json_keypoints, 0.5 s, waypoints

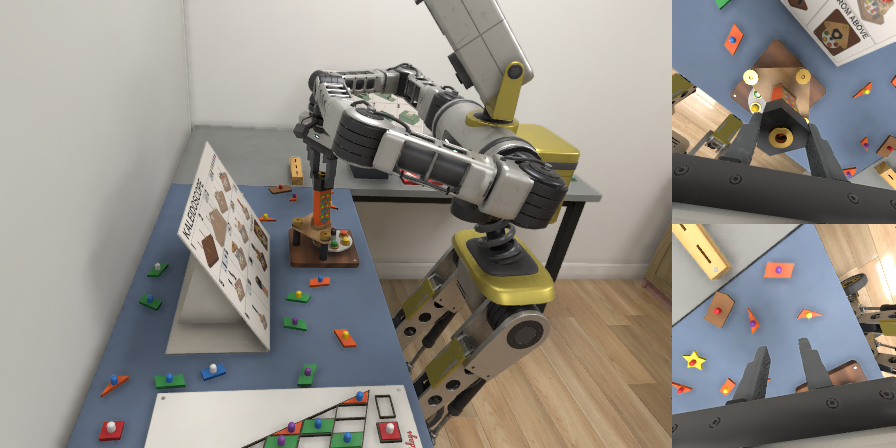R 340 -396 151, 0 0 -100, -94 34 0, 34. L 356 -142 201, 1 0 -100, 50 -86 0, 48. Base. Camera 489 899 675, -15 -86 -49, -99 12 9
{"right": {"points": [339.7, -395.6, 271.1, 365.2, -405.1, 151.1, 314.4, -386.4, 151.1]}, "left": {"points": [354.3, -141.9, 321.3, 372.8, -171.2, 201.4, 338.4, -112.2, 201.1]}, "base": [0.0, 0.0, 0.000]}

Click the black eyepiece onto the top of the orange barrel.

{"right": {"points": [340.1, -395.7, 270.9, 365.4, -405.3, 150.9, 314.6, -386.5, 150.9]}, "left": {"points": [352.4, -146.2, 318.3, 367.6, -171.2, 198.4, 338.3, -121.0, 198.3]}}
